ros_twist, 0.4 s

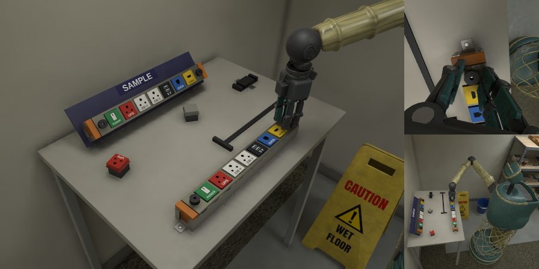R 544 -373 926, -1 1 -100, -84 54 1, 33. Base. Camera 278 399 1523, 45 -61 -65, -79 -61 2

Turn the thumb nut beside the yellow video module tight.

twist: {linear: {x: 0.001, y: 0.000, z: 0.001}, angular: {x: 0.00, y: -0.02, z: 1.97}}
gripper: {position: 0.033}
cmd_vel: {linear: {x: 0.000, y: 0.000}, angular: {z: 0.000}}
